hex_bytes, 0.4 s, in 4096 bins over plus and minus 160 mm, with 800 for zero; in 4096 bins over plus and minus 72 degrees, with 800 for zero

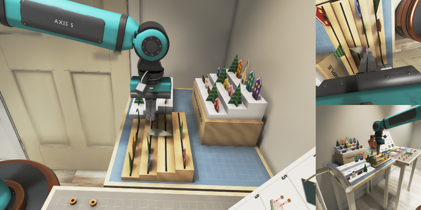R -13 360 519, 0 100 0, -100 0 1, 1. Camera 475, 1 53 85, 100 -2 0

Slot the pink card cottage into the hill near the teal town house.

26A80B7B77FF800825FFF
